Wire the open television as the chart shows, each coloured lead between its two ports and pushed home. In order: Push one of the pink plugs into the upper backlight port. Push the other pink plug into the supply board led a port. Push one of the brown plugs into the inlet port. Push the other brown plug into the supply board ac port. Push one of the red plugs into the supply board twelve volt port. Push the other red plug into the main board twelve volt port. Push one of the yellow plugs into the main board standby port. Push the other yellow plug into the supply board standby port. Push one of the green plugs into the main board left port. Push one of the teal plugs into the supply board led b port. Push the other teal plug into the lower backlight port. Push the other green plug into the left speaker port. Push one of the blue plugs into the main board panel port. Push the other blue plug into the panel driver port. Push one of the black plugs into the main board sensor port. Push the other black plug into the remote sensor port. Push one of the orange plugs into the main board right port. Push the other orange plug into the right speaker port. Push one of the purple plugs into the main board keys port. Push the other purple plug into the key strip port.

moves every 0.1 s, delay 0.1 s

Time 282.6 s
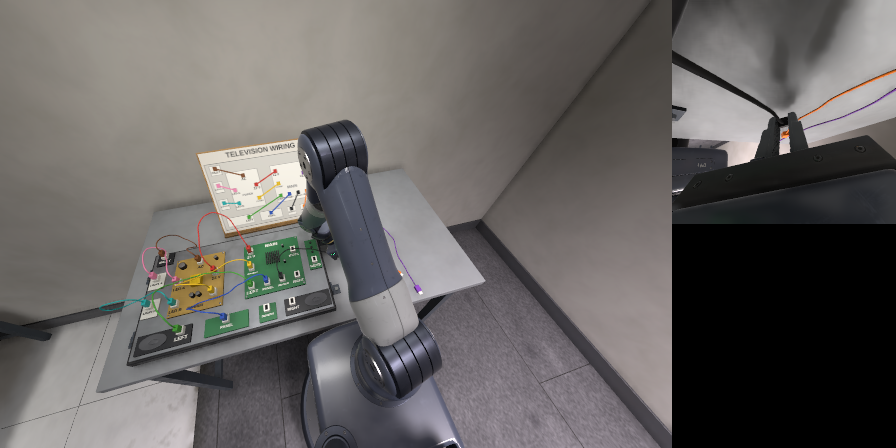C551 R522673353564577491514500599014e501551328 E485551

R522506471500485504500
R519510475500489503500
R511510485500494502500
R504508495
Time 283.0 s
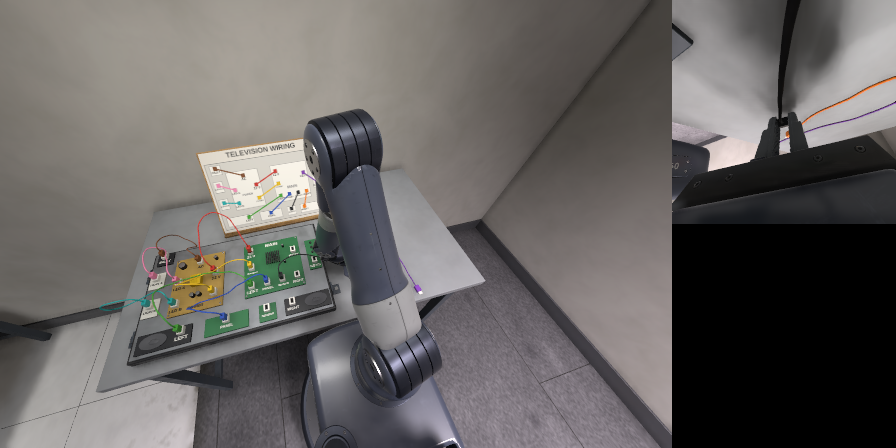C551 R531676340559580505491500600014e504546323 E485551

R501505499
hold
hold
R501500500500500500512
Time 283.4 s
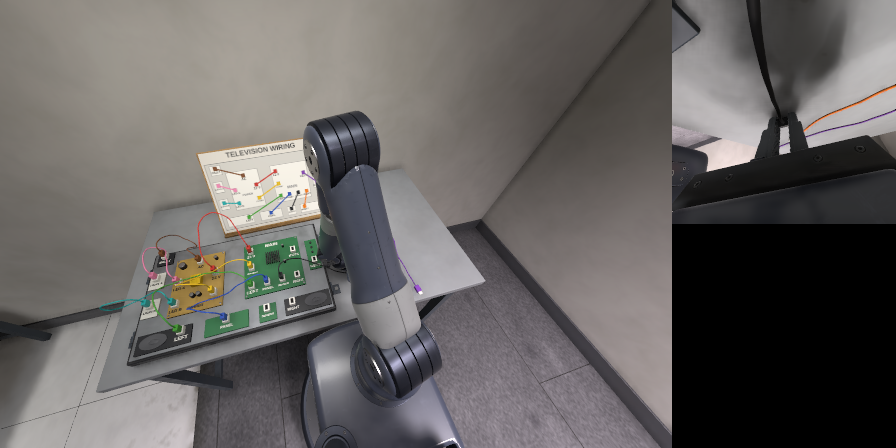C551 R532678339559581506490500599014e503547324 E485551

hold
hold
R500500500
R500498500
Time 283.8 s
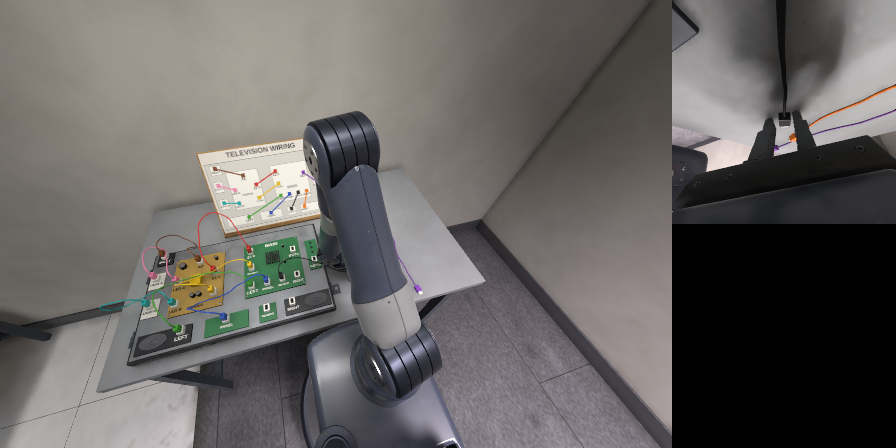C551 R532678339559581506490500599026e503547324 E485551

R496487499
R491473499500500498505
R485458498501500488500
R480452498502500478500
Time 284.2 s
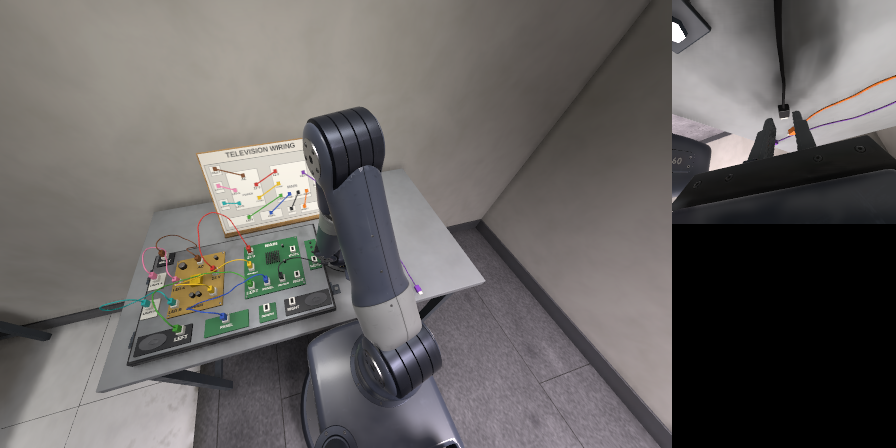C551 R530672339560580507489500599029e504543319 E485551

R479476498502500478500
R484506499502501484500
R494517500501501491500
R502514500500500497500
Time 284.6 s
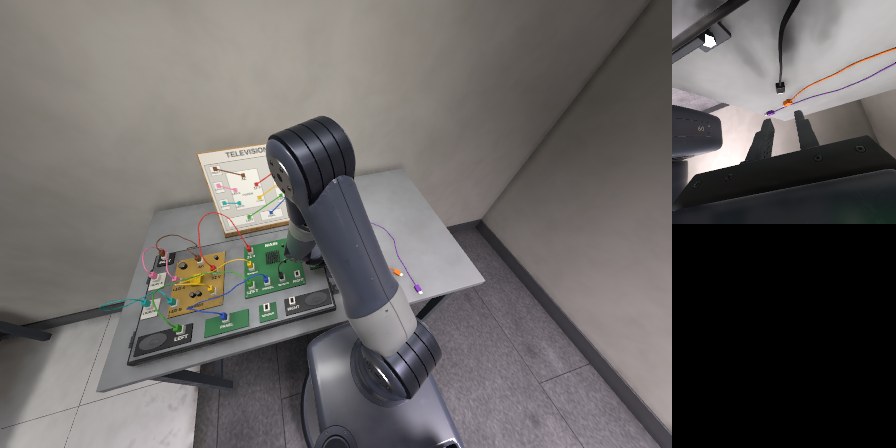C551 R522662338580560508490500600031e491546315 E485551

R504507499
hold
hold
hold
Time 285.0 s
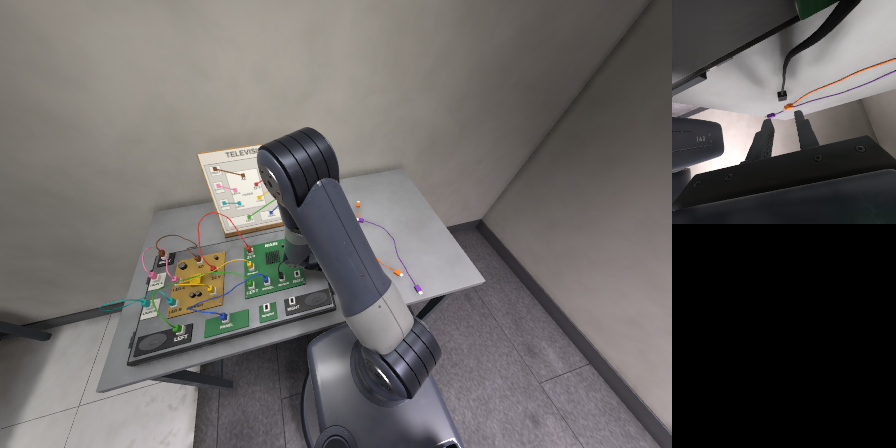C551 R522666338581558508490500600031e488550318 E485551

R512509502500508503500
R522518504500515506500
R522521504500514506500
R516520502500510505500
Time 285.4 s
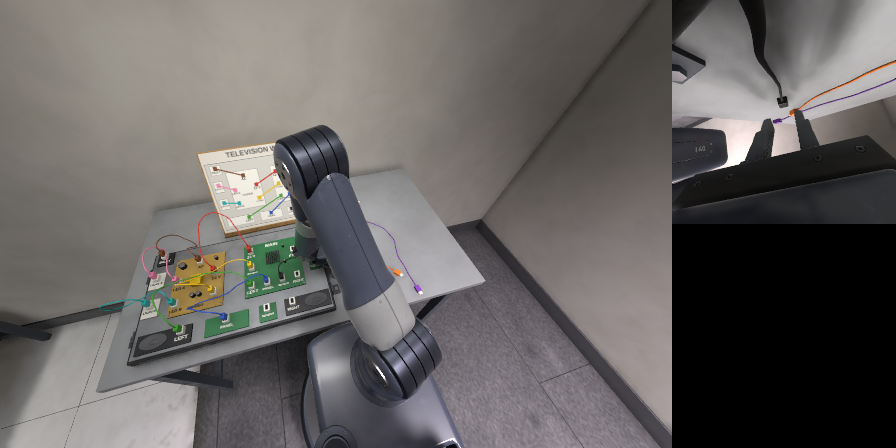C551 R528671339578562497504500600031e492552324 E485551

R510517500
R506513499500501501468
R502506499
hold
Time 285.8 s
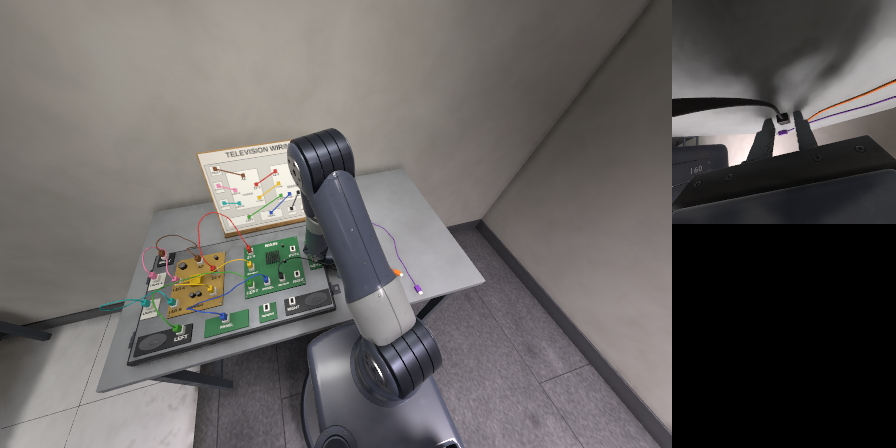C551 R532678340576564492511500599025e495557331 E485551

R501501498
hold
hold
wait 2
R500488498
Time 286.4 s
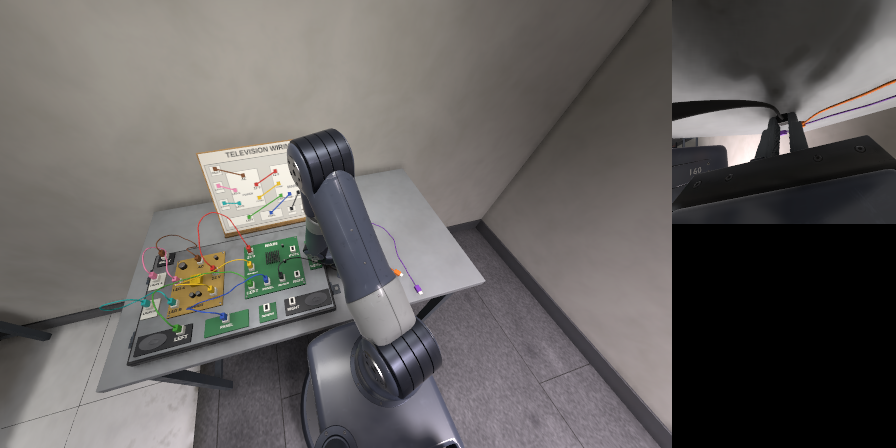C551 R532678340576564492510500599014e495557331 E485551

R499473497
R495457497501499504500
R491448496501498509500
R490447495501497514500
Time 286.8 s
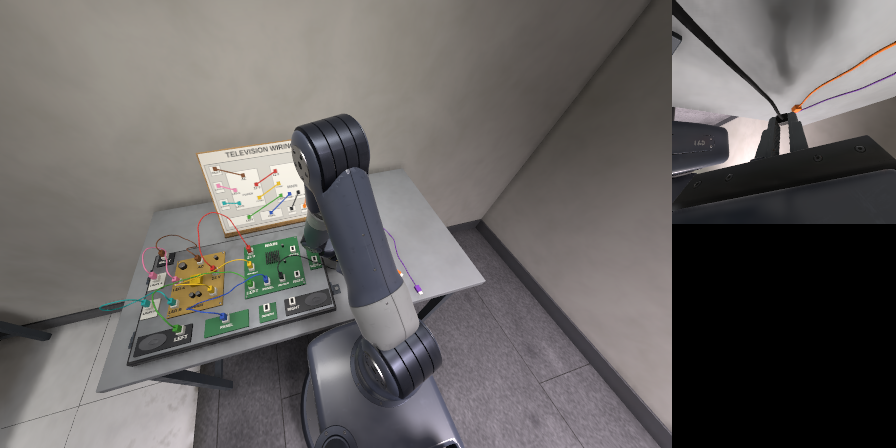C551 R530664339573568493509500600014e500547322 E485551

R489452495501496517500
R484453493501496519500
R477454490500495521500
R465459486500495524500
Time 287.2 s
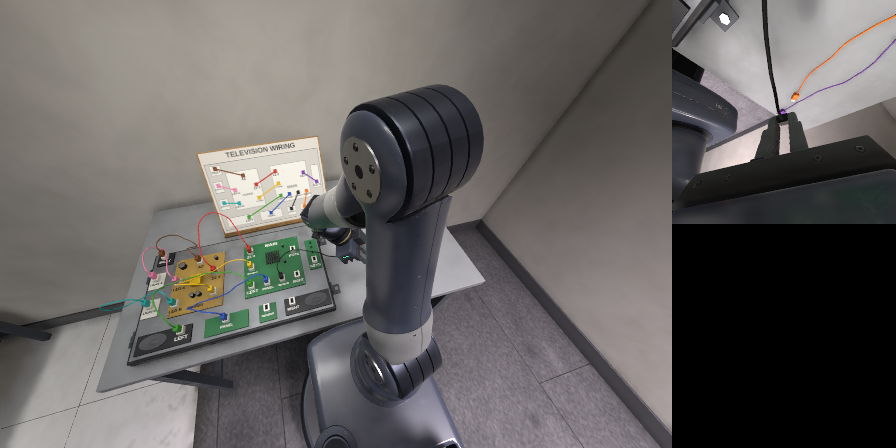C551 R523642336552585499503500600014e517528294 E485551

R453467482499495525500
R443479478499494526500
R438491476498494527500
R435498475497494528500
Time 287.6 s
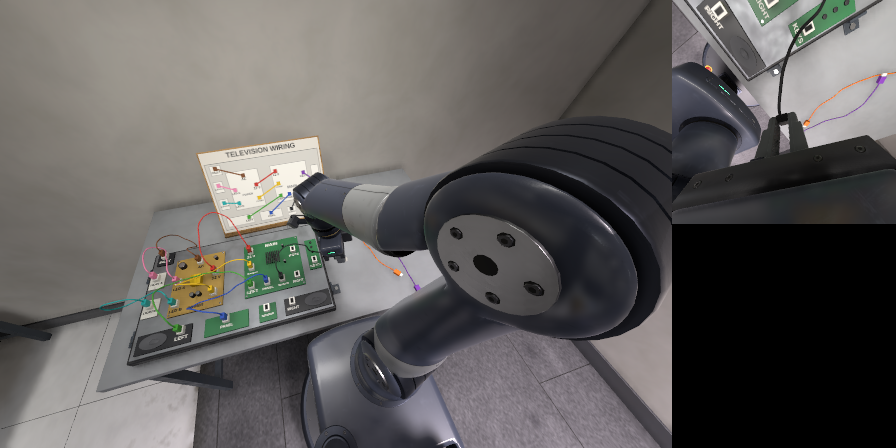C551 R501630328517598502494499600014e530524271 E485551

R434501475496493529500
R435502475496493529500
R435504475495494528500
R439513476494494527500
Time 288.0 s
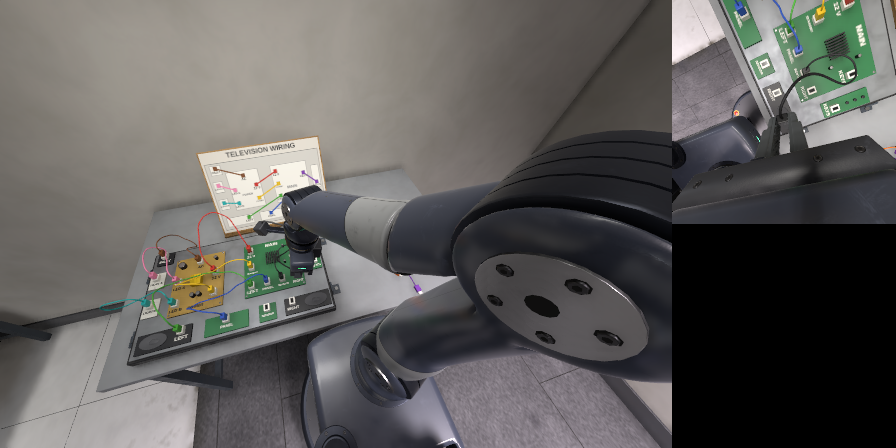C551 R473630317476597496483500599014e533524267 E485551

R447522479494495525500
R464531486495497519500
R479538492497498514500
R489541496498498509500
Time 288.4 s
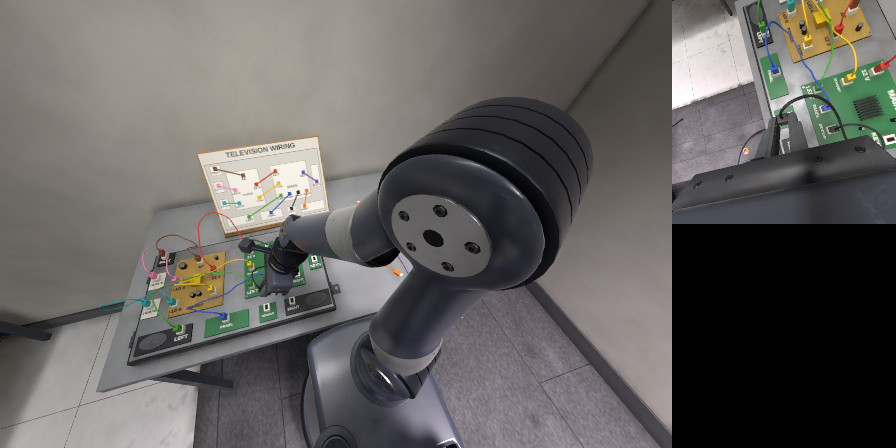C551 R453640309447584487476500597014e524525278 E485551

R495540498
R499529499499500501500
R501518499
R502508500
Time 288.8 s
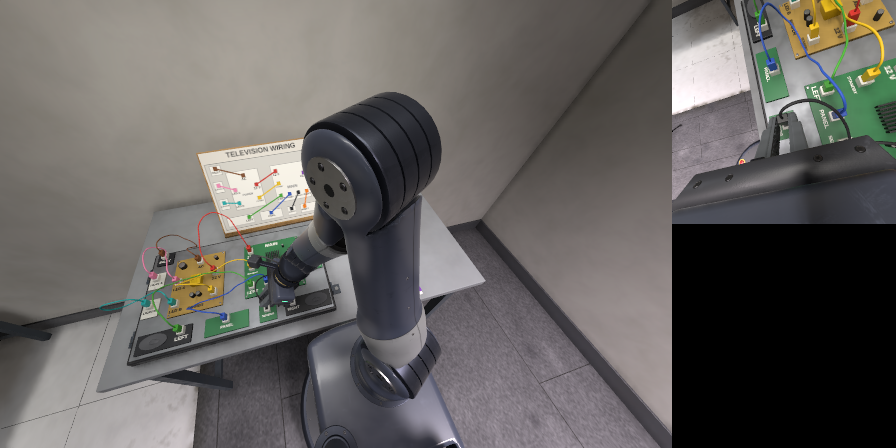C551 R450654308442580484474500597014e509530293 E485551

hold
hold
hold
R501504499
R501509499
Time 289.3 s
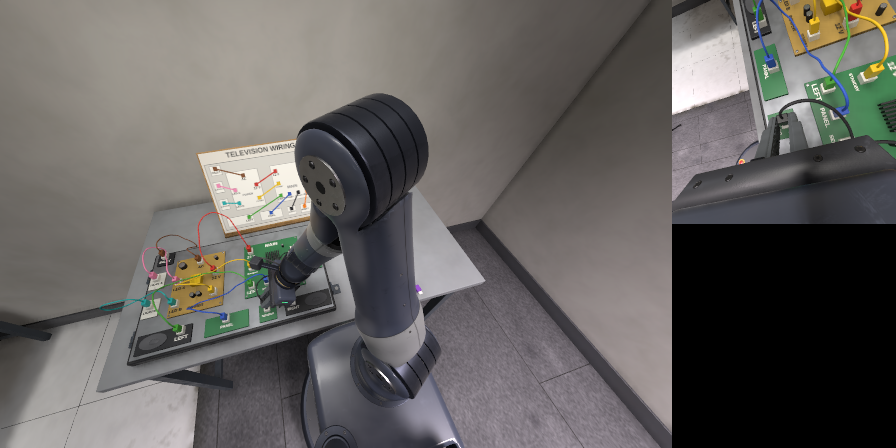C551 R451656308442580484475500597014e507531295 E485551

R500509500
R500507500
R501508500
R501509500
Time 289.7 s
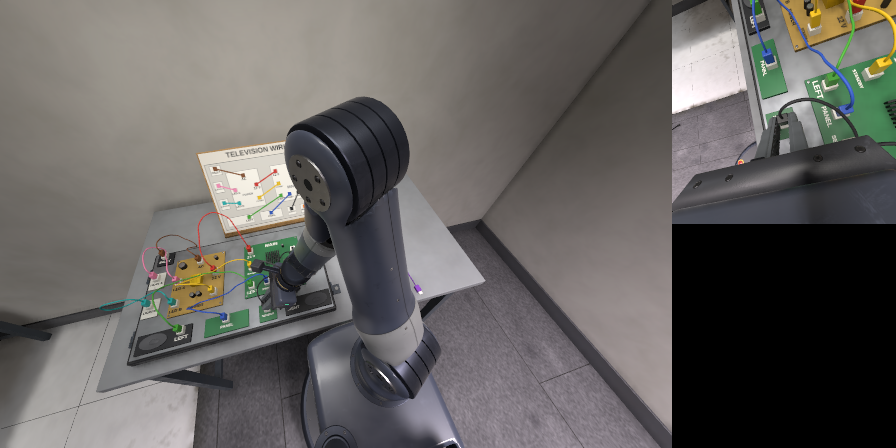C551 R450659308442580484474501597014e504533298 E485551

R501507500
R501505500
hold
hold
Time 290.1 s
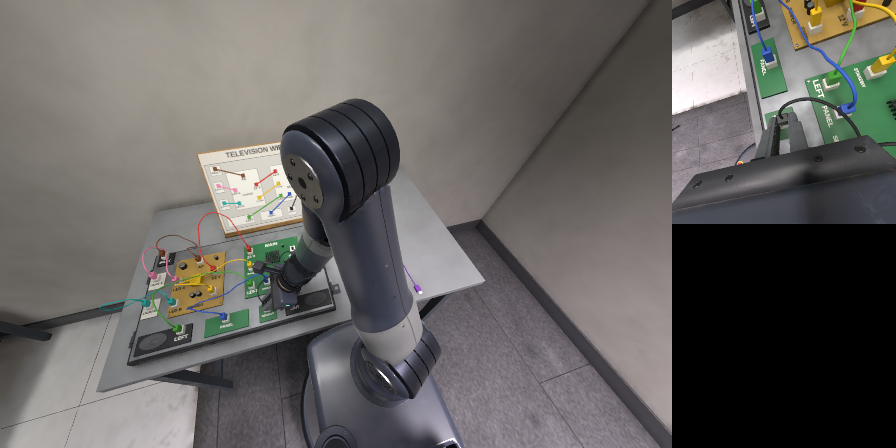C551 R450661308441579484474500597014e502534300 E485551

R500509500
R499512500
R499511499
R498512499
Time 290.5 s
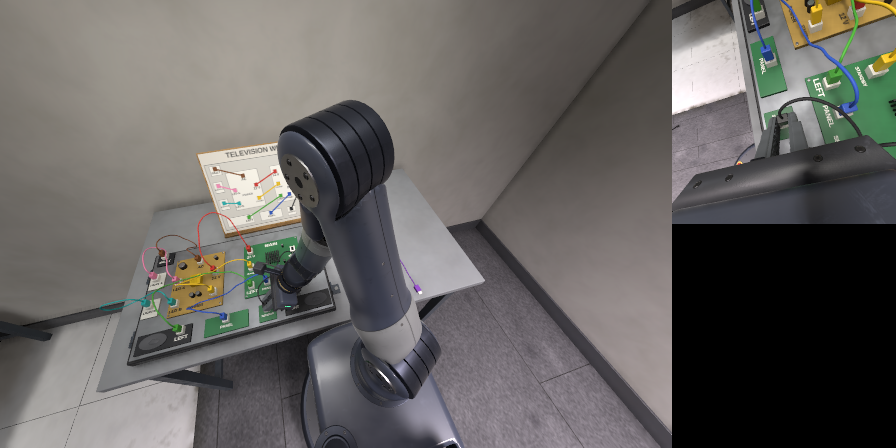C551 R450662308441579484474500597014e501534301 E485551

hold
hold
R499506500
R501501500
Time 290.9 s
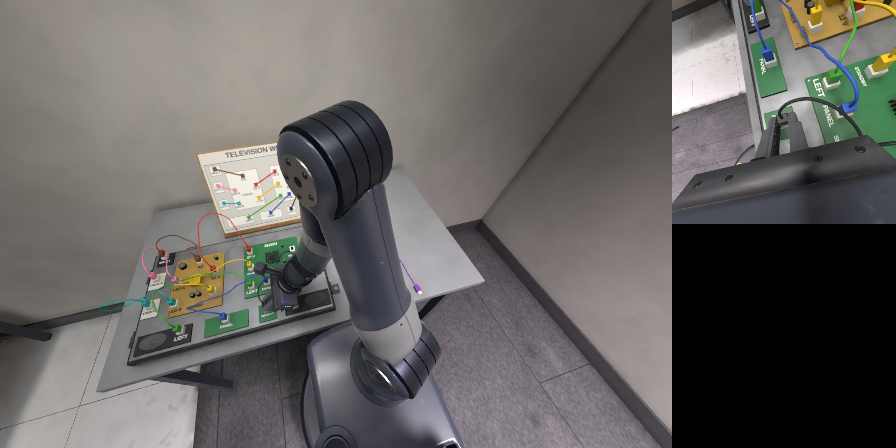C551 R450662308440579484474500597014e501535301 E485551

R501500500
hold
hold
R501500500500501499512
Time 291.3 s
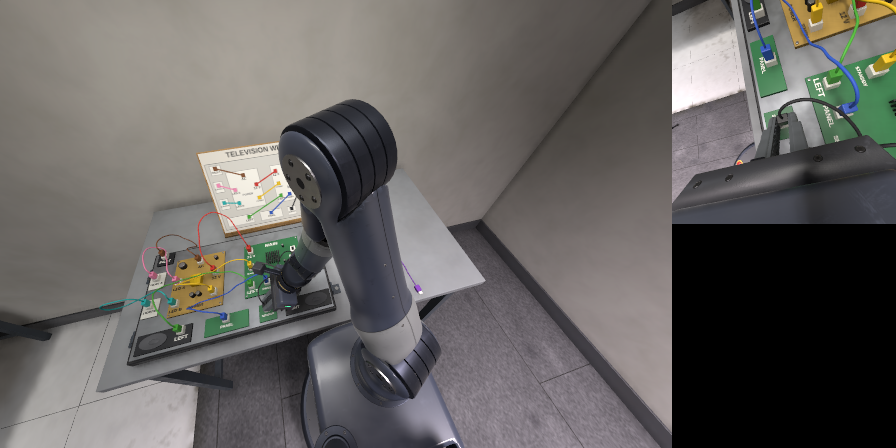C551 R451662308442580484474500597014e502534300 E485551

hold
hold
hold
R502498500500500500503
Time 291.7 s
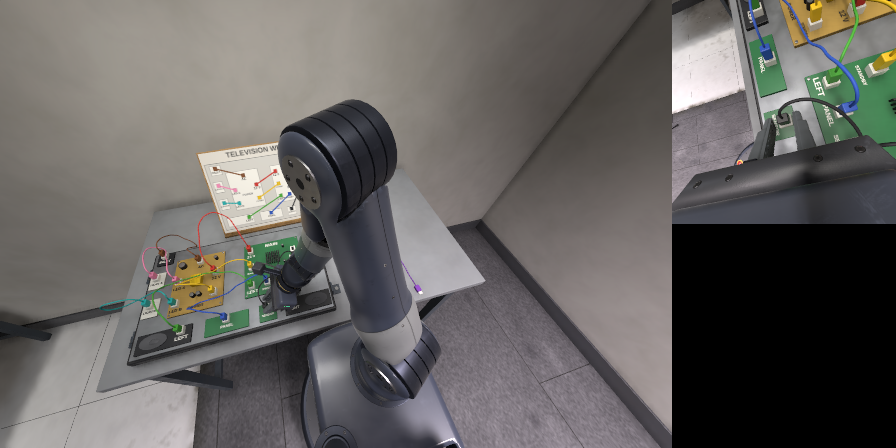C551 R451662308442580485475500597026e502534300 E485551

R507488502
R514475504
R518458506500500501500
R519445508
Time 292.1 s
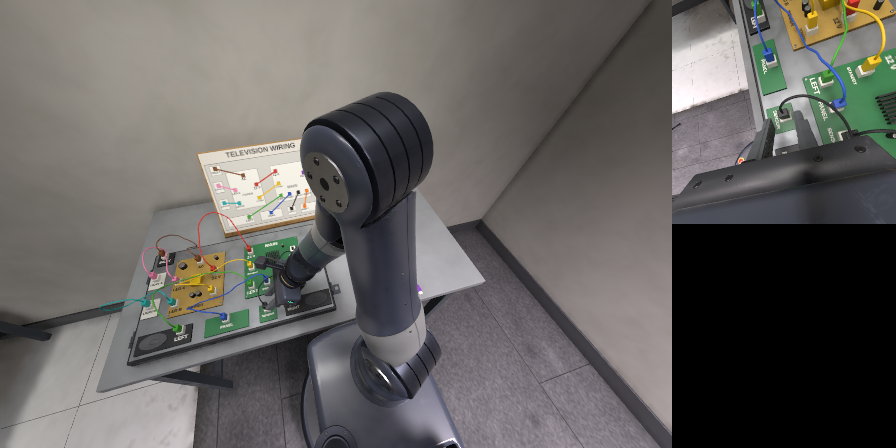C551 R454654309442580485475500597029e508531295 E485551

R516440509500500501500
R511440511
R511444520499500501500
R513455530499500502500
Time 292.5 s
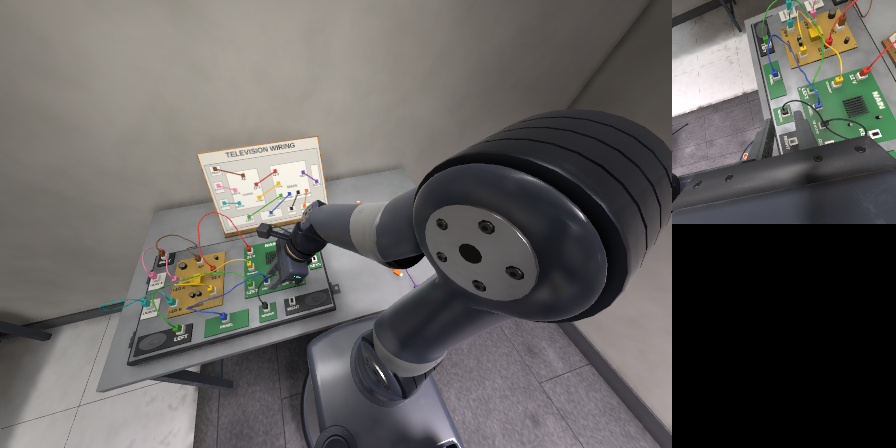C551 R461628314441579485475500597029e529524273 E485551

R515485539
R516517542499499502500
R512543532
R506556518500500502500
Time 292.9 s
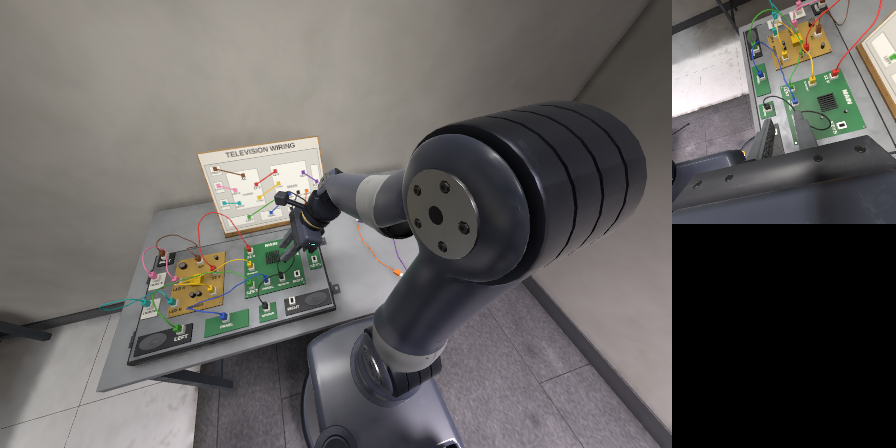C551 R467626330439578483474500597029e528525278 E485551

R500556508
R496548503
R494532500
R494516498
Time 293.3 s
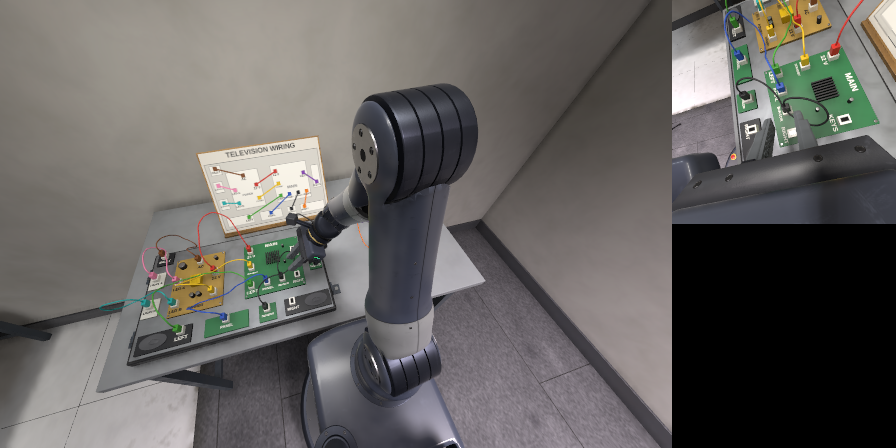C551 R467648333438577483474500597029e519530301 E485551

R497506498
hold
hold
R500499500
R501498502500500500503
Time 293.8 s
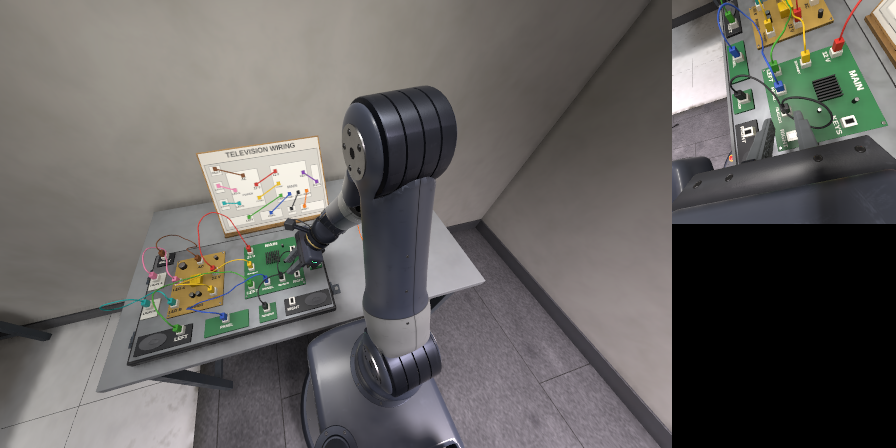C551 R465651333438577484474500597029e517532305 E485551

R507495510500501500500
R515493519501502500500
R524494531505501494500
R529497539510498487500
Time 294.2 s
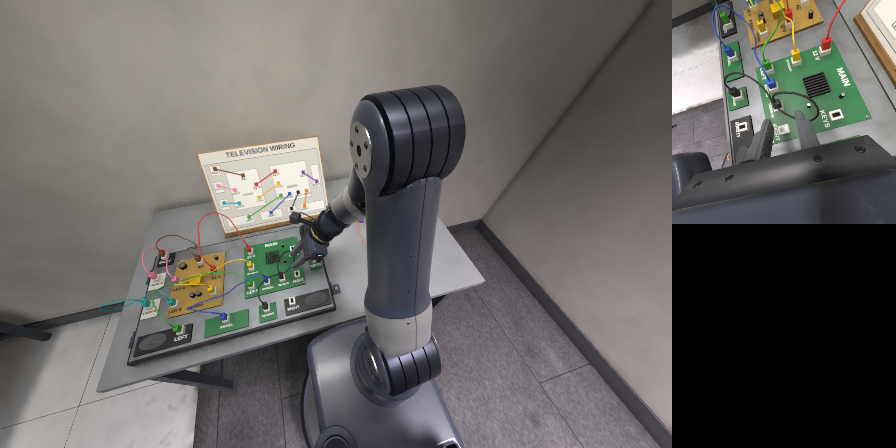C551 R470649339439578486476499597032e519532305 E485551

R527499536513494482500
R522500528513490479500
R519500525514488478500
R519500525514488478500
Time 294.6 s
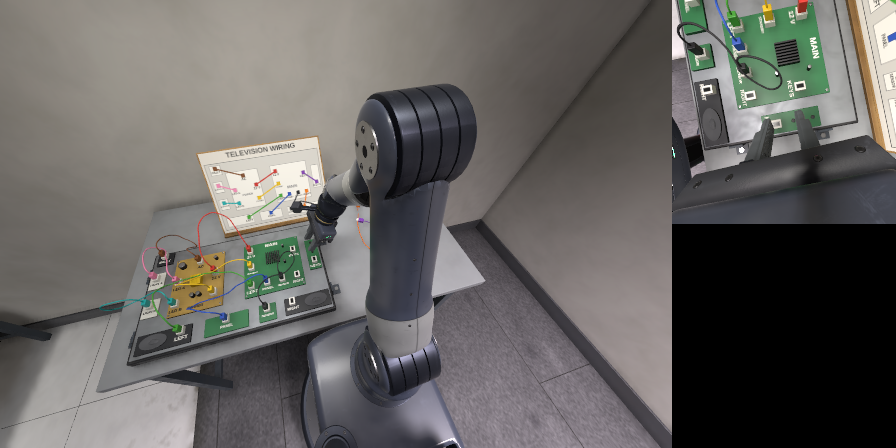C551 R481649354464593496464489593032e520531303 E485551

R519500525514489478500
R519500525515490479500
R520500526516490479500
R521500527516489479500
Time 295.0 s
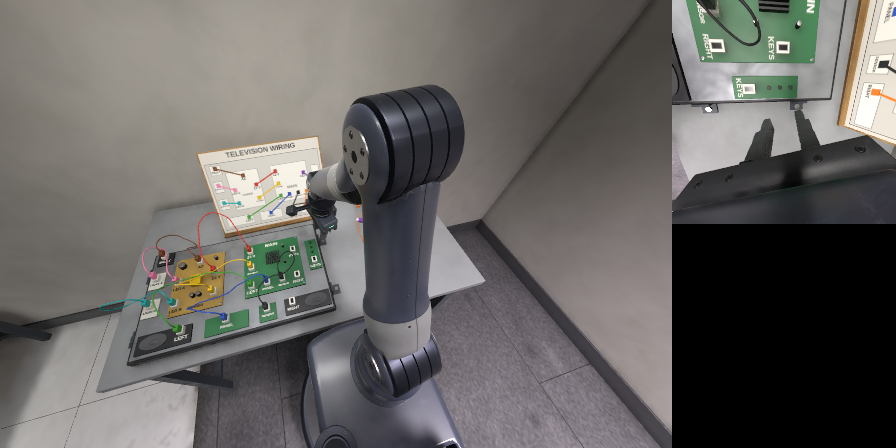C551 R489649365494599514445485582032e517531302 E485551

R522500527516489480500
R523500529517488480500
R524500531517487481500
R524499532516487483500
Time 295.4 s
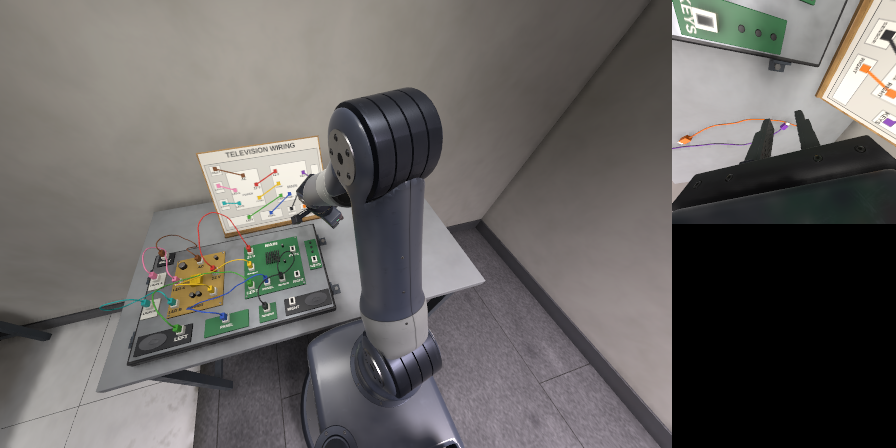C551 R498649378519590539427486567032e514532304 E485551

R525499532515487485500
R526500533514487487500
R526500533513486489500
R525500532511486491500
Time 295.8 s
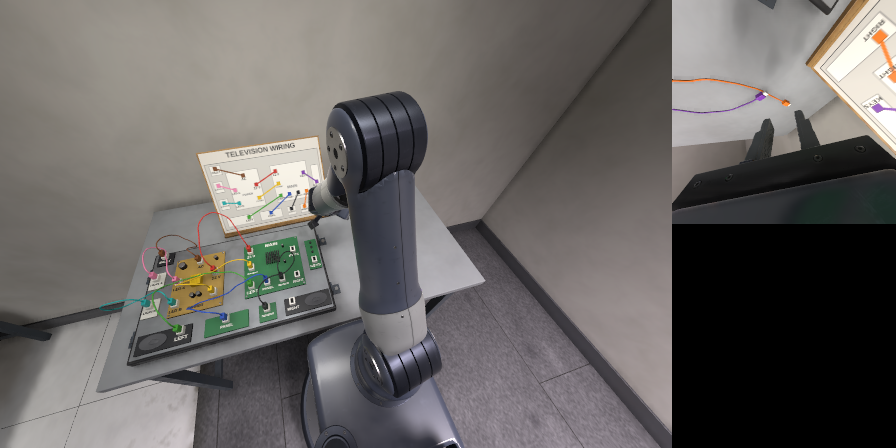C551 R509648392526574562413490548032e513535310 E485551

R525502532509487493500
R525505532508487494500
R525512531505487495500
R523520529502487496500
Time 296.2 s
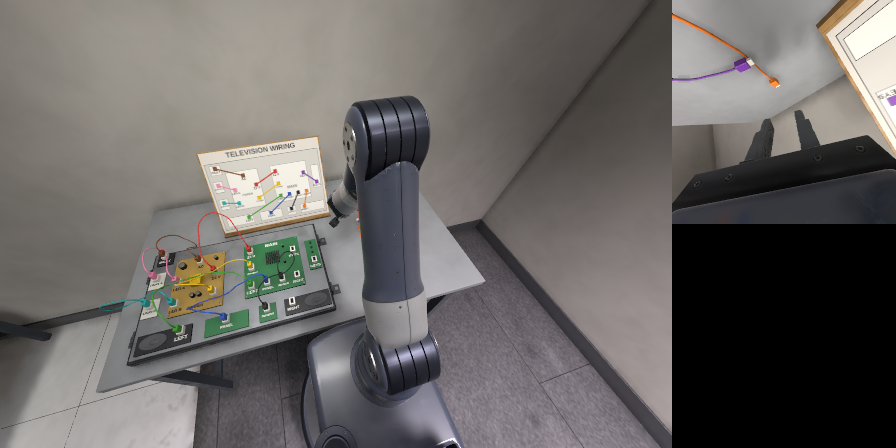C551 R519650407519563575404495529032e517540320 E485551

R516530523499490497500
R509536515497494497500
R504528509497497498500
R502515505
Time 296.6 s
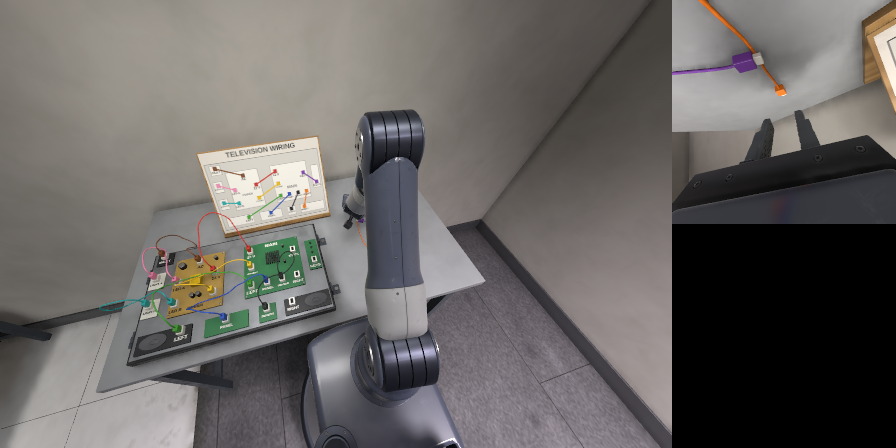C551 R525664416513564576401500516032e523549333 E485551

R501506501
hold
hold
hold
R500509508502506500497
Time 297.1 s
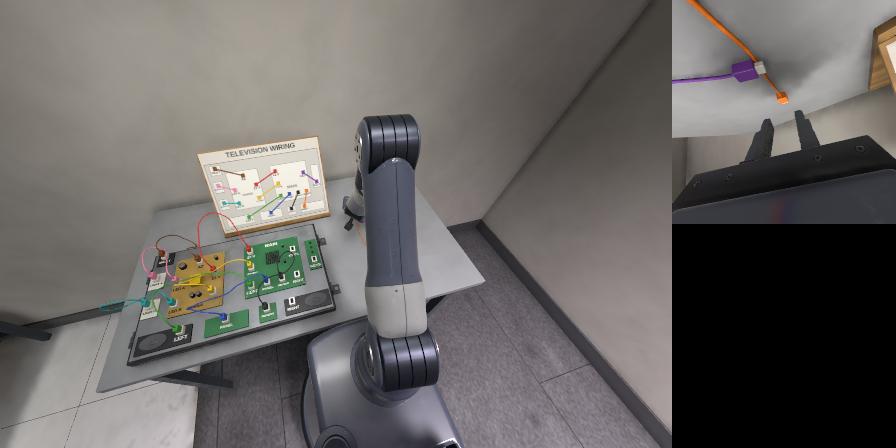C551 R525666417512564575401500516032e523553336 E485551

R500519516503511500500
R500522514502510499500
R501519510502507499500
R501515506
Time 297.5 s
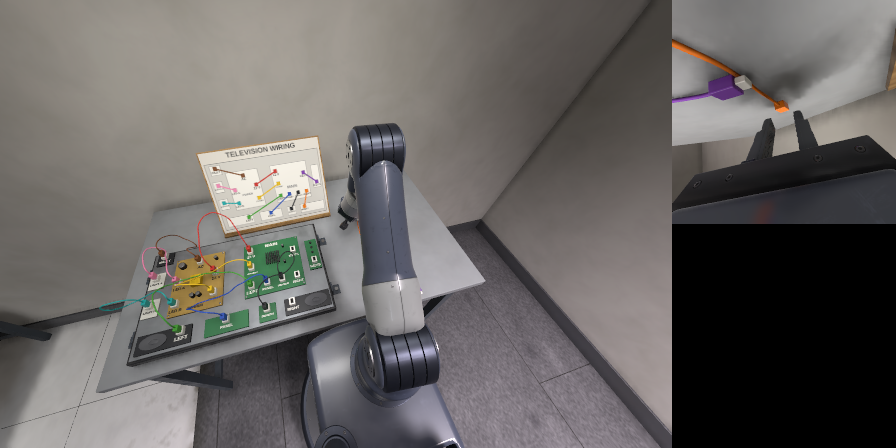C551 R525673422522562575404500527029e519560342 E485551

R502511503
R502505501500501500500
R501503500500501500470
hold
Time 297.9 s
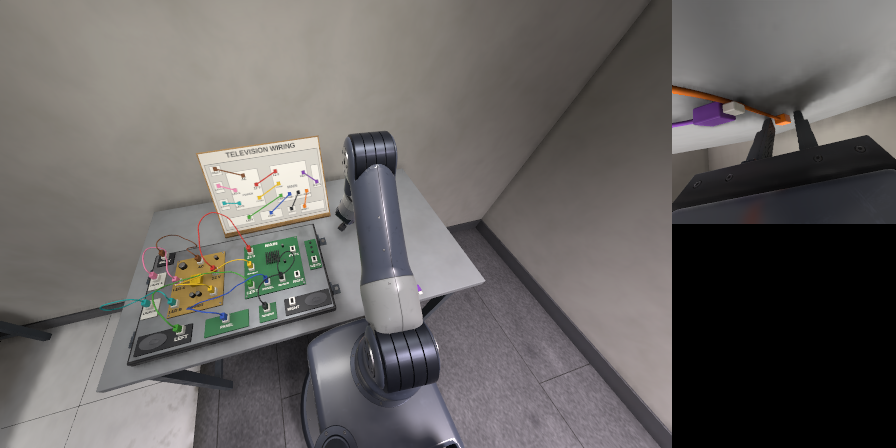C551 R526677424524561575405500531029e518565345 E485551

hold
hold
hold
hold
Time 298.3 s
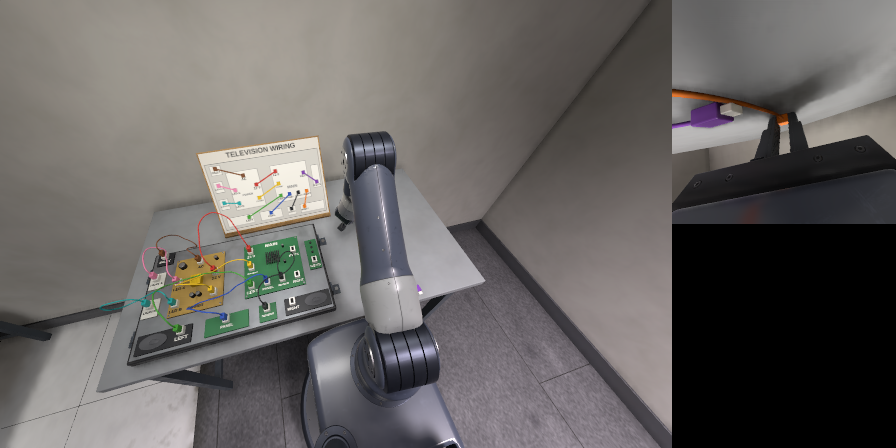C551 R525677424524561576405500531015e517565345 E485551

R502489499500500500500
R501473498501500501500
R498454494503504502500
R494444487504508503500
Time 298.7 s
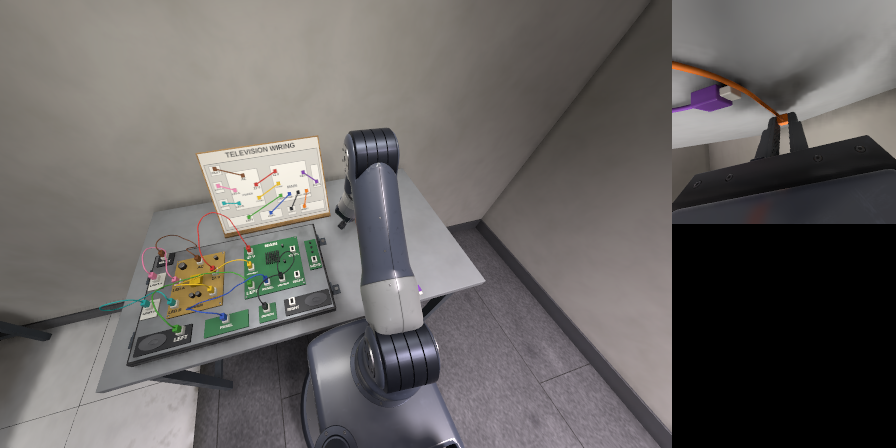C551 R525672424524560576405499531014e518561342 E485551

R490447476502513505500
R488457465498516508500
R487472454492516510500
R486485447488515511500
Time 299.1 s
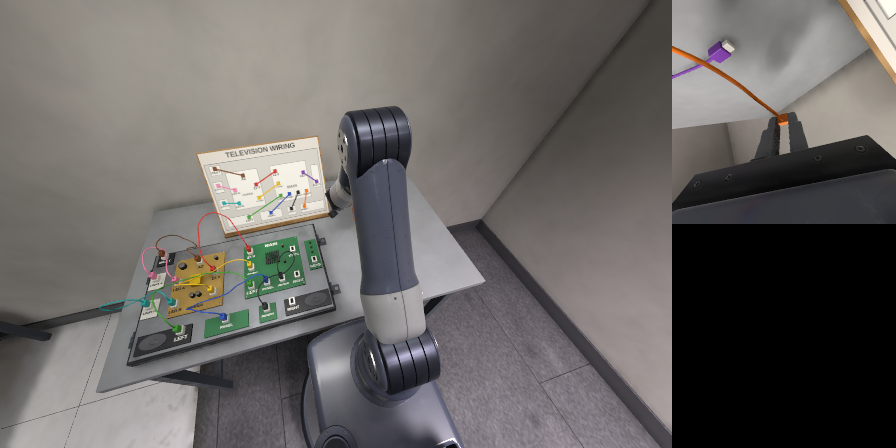C551 R521650414532561572412491547014e515545326 E485551

R484494444485514513500
R484499442483514516500
R485501444483513518500
R484501447483512519500
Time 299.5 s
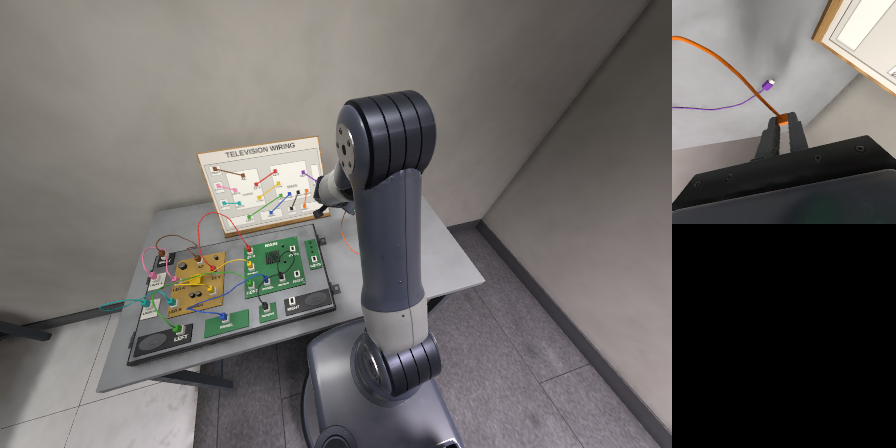C551 R515646390532580550427486567014e516534310 E485551

R483501450483512521500
R481501453484511522500
R479500456485510523500
R475500459485509524500
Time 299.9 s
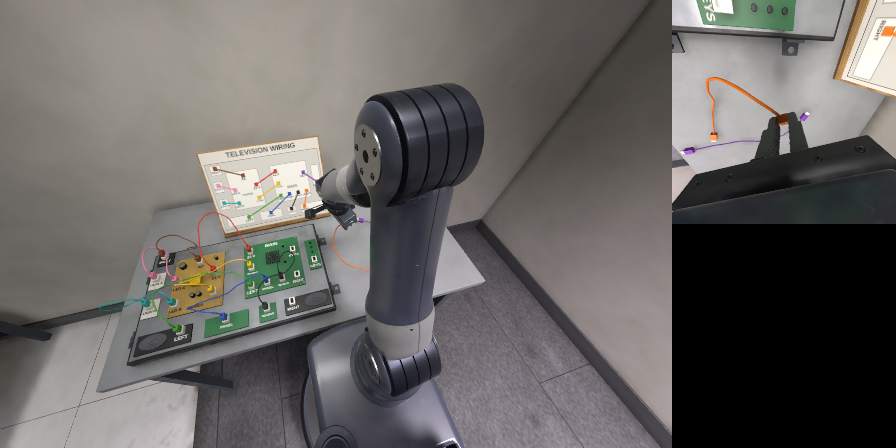C551 R507646369511596526445485582014e520529299 E485551

R472500462486509524500
R470500466487508524500
R467500469487508525500
R464500471488508525500
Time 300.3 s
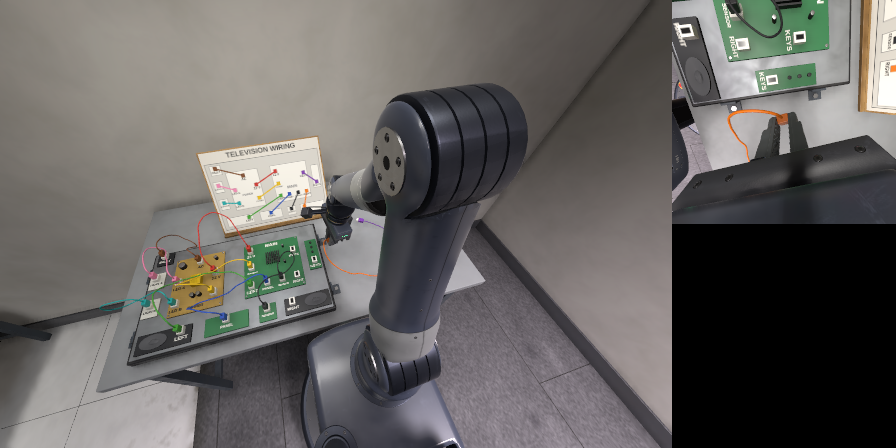C551 R495646352478597506462486591014e524527293 E485551

R459500471488507525500
R457502471488506523500
R465513475488502515500
R475522481489499507500
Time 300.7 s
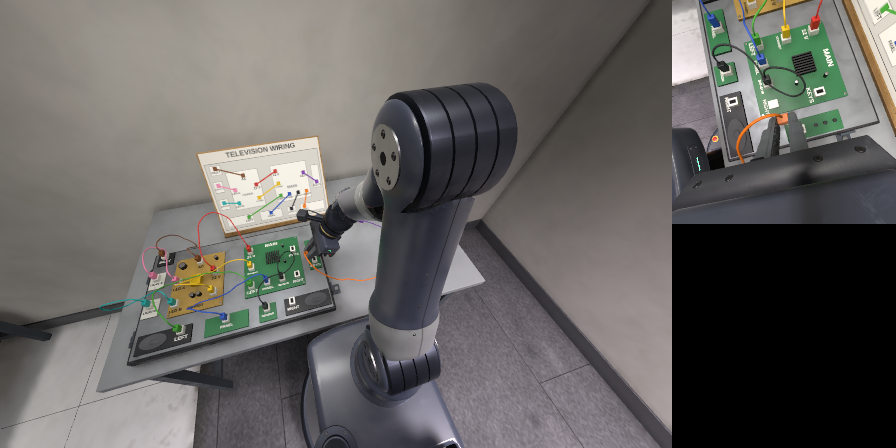C551 R477647339445584494476491597014e523528297 E485551

R487522490493498503500
R497515496
R502507499
R502502500
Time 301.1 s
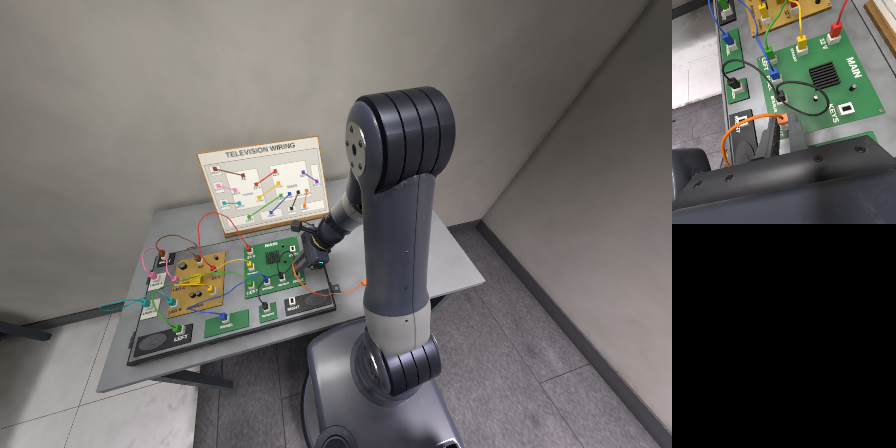C551 R470655334440578485474499597014e518533308 E485551

R501500500500500499500
hold
hold
R500504500
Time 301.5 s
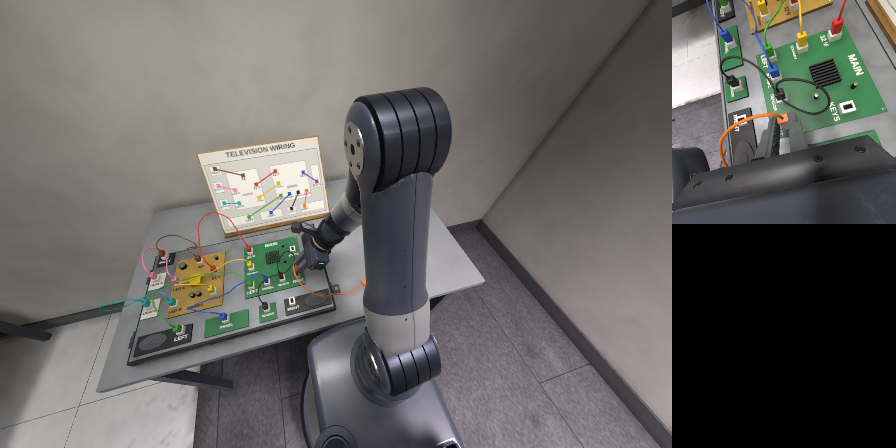C551 R470656334441579485474500597014e518533308 E485551

R500508500
R500508500
R501507500
R501508500
